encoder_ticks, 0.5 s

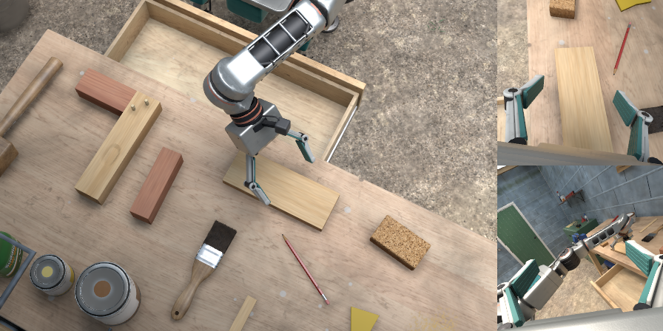R joints 95 34 -36 136 -129 70 39, 438 11 1295, 41 91 -7, 87 -41 -28, 144. L joints 106 18 -94 36 -160 112 52, 825 447 945, 19 59 -79, 95 -31 0, 121. Torso joints 195. Camera 1276 633 2305, -30 -19 -93, -47 88 -2
3127,2433,1635,3591,583,2839,2496,144,3258,2248,975,2456,231,3324,2643,121,195

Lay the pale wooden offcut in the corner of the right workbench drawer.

3128,2433,1635,3591,583,2839,2496,144,3245,2241,917,2418,314,3251,2676,121,195
